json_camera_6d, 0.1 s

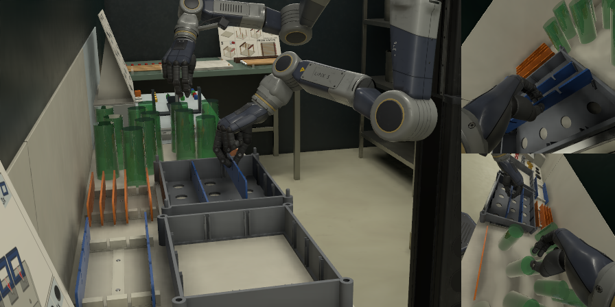R -119 -165 1625, 3 96 27, -27 27 -93, 14, tips 15 32 125, 24 61 125, 6 61 125, -10 40 66, -21 39 60. L 3 17 1363, -7 97 23, 98 3 18, 0, tips 16 -40 123, 23 -55 125, 7 -55 124, -10 -43 56, -22 -42 51. Base. Camera 475, -3 -96 -27
{"right": {"position": [-0.119, -0.165, 1.625], "rotation": [0.964, 0.041, -0.264, -0.265, 0.270, -0.926], "gripper": 0.014, "thumb": [0.015, 0.032, 0.125], "index": [0.024, 0.061, 0.125], "middle": [0.006, 0.061, 0.125], "ring": [-0.010, 0.040, 0.066], "little": [-0.021, 0.039, 0.060]}, "left": {"position": [0.003, 0.017, 1.363], "rotation": [-0.171, -0.235, 0.957, 0.983, 0.031, 0.183], "gripper": 0.000, "thumb": [0.016, -0.040, 0.123], "index": [0.023, -0.055, 0.125], "middle": [0.007, -0.055, 0.124], "ring": [-0.010, -0.043, 0.056], "little": [-0.022, -0.042, 0.051]}, "base": [0.000, 0.000, 0.000]}

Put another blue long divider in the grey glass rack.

{"right": {"position": [-0.119, -0.165, 1.625], "rotation": [0.964, 0.041, -0.264, -0.265, 0.271, -0.925], "gripper": 0.014, "thumb": [0.015, 0.032, 0.125], "index": [0.024, 0.061, 0.125], "middle": [0.006, 0.062, 0.125], "ring": [-0.010, 0.040, 0.065], "little": [-0.021, 0.039, 0.060]}, "left": {"position": [0.004, 0.024, 1.365], "rotation": [-0.171, -0.235, 0.957, 0.983, 0.030, 0.183], "gripper": 0.000, "thumb": [0.017, -0.052, 0.119], "index": [0.022, -0.048, 0.122], "middle": [0.006, -0.050, 0.122], "ring": [-0.010, -0.043, 0.056], "little": [-0.021, -0.041, 0.051]}, "base": [0.000, 0.000, 0.000]}
